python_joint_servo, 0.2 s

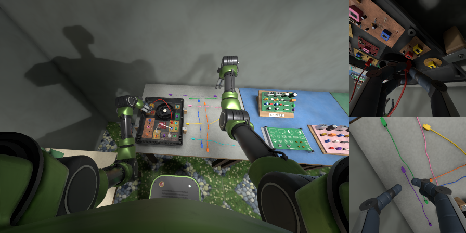R joints 3 48 57 -10 -67 -164, 791 -278 144, -1 1 -100, -95 31 1, 27, tips 0 -21 145, 12 16 147, -12 31 147. L joints 11 8 104 14 -70 -143, 598 210 74, 19 -57 -80, 83 52 -18, 0, tips 0 10 147, 12 -11 144, -12 2 139. Torso joints 601. Base. Camera 104 4 792, 52 3 -85, 6 -100 0
right.servo_j([0.057, 0.833, 0.998, -0.174, -1.164, -2.869])
right.gripper.move(0.027)
right.move_thumb(0.000, -0.021, 0.145)
right.move_index(0.012, 0.016, 0.147)
right.move_middle(-0.012, 0.031, 0.147)
left.servo_j([0.193, 0.136, 1.807, 0.251, -1.220, -2.490])
left.gripper.move(0.000)
left.move_thumb(0.000, 0.010, 0.147)
left.move_index(0.012, -0.011, 0.144)
left.move_middle(-0.012, 0.002, 0.139)
torso.move(0.601)
base.move(0.000, 0.000, 0.000)

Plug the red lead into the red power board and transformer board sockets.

right.servo_j([0.070, 0.869, 0.913, -0.172, -1.101, -2.869])
right.move_thumb(0.000, -0.022, 0.146)
left.servo_j([0.191, 0.133, 1.802, 0.250, -1.212, -2.490])
left.move_thumb(0.000, -0.011, 0.137)
left.move_index(0.012, 0.011, 0.132)
left.move_middle(-0.012, 0.005, 0.136)
